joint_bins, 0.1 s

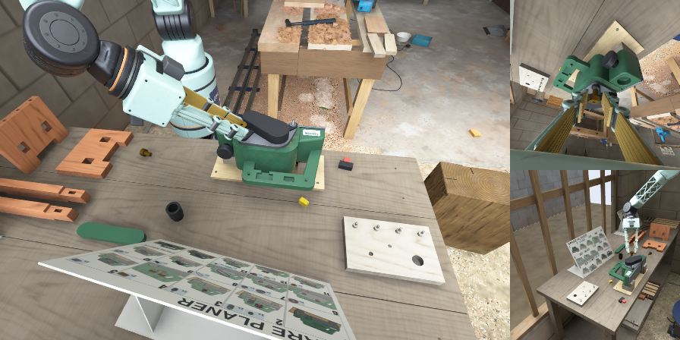R joints 77 31 108 48 67 -137, 396 -579 200, 62 35 -70, -49 87 0, 35. Torso joints 17. Camera 535 -1018 582, -13 62 -77, 99 16 -4

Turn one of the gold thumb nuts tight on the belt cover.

128 126 127 126 129 131 51 128
